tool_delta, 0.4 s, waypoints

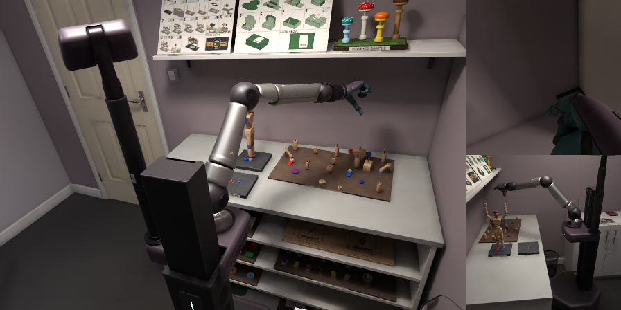R 512 498 1222, 74 67 -4, 52 -54 66, 72, tips 15 -12 123, 15 105 124, 6 43 74, -10 40 66, -21 39 60. Base. Camera 859, -5 50 87, 99 10 0

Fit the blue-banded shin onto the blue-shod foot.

R590426517553524499499t500500500i500500501m500500499r500500500l500500500 B500500500
